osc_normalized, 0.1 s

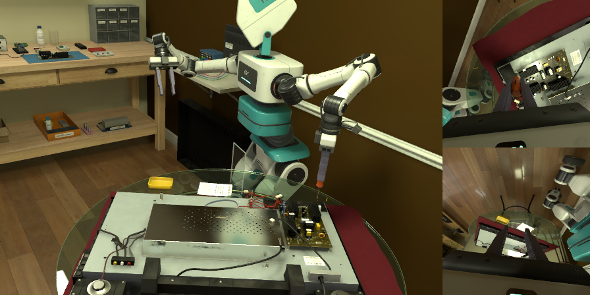R 480 -132 308, 0 57 -82, -100 -1 0, 46. L 107 609 218, 0 0 -100, 61 79 0, 23. Base. Camera 923 1664 888, -34 -84 -42, -94 35 6

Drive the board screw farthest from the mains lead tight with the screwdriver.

[0.000, 0.000, 0.000, 0.000, 0.000, 0.000, 0.29, 0.000, 0.000, 0.000, 0.001, 0.001, 0.337, 1.00, 0.000, 0.000, 0.000]
